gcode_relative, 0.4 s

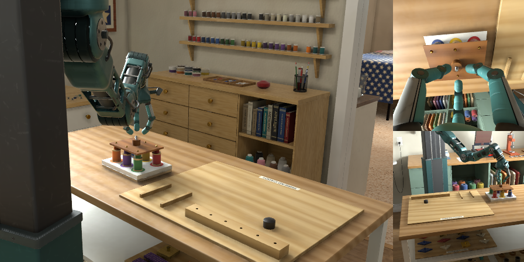R 630 206 987, -1 -1 -100, -82 -57 1, 34, tips 0 -26 153, 22 13 152, -22 13 152. Base. Camera -633 -582 1404, 88 39 -27, 42 -91 2

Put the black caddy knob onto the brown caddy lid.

G91 G1 X-17.8 Y-76.7 Z22.7 A0.1 B0.0 C-5.1 S43.4
M100 (thumb) 0.0 -4.9 0.0
M100 (index) 4.0 1.6 0.0
M100 (middle) -3.6 2.3 -0.1
